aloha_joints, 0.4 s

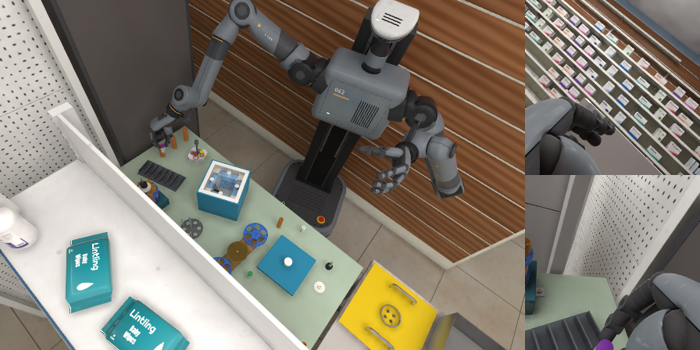R joints 8 121 -57 108 35 -18 122, 459 -622 121, 19 10 -98, 60 -80 3, 1, tips 16 35 123, 25 61 124, 6 44 67, -13 41 60. L joints 19 47 9 143 -142 52 -71, 485 81 480, 49 -87 -1, -85 -48 -21, 96, tips 17 13 122, 29 -106 123, 6 -107 125, -18 -107 121. Torso joints 545. Camera 1035 -56 1049, -56 -14 -82, -40 91 12
[0.326, 0.820, 0.158, 2.492, -2.476, 0.906, -1.245, 1.00, 0.017, 0.013, 0.122, 0.029, -0.106, 0.123, 0.006, -0.107, 0.125, -0.018, -0.107, 0.121, 0.136, 2.113, -0.991, 1.893, 0.617, -0.312, 2.122, 0.01, 0.016, 0.035, 0.123, 0.025, 0.061, 0.124, 0.006, 0.044, 0.067, -0.013, 0.041, 0.060, 0.545]

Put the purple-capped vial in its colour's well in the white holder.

[0.328, 0.820, 0.157, 2.491, -2.476, 0.908, -1.245, 1.00, 0.017, 0.013, 0.122, 0.029, -0.106, 0.124, 0.006, -0.107, 0.125, -0.018, -0.107, 0.121, 0.729, 2.270, -1.676, 2.002, 0.047, -0.039, 2.312, 0.00, 0.018, 0.040, 0.122, 0.025, 0.056, 0.123, 0.006, 0.044, 0.067, -0.013, 0.041, 0.059, 0.545]
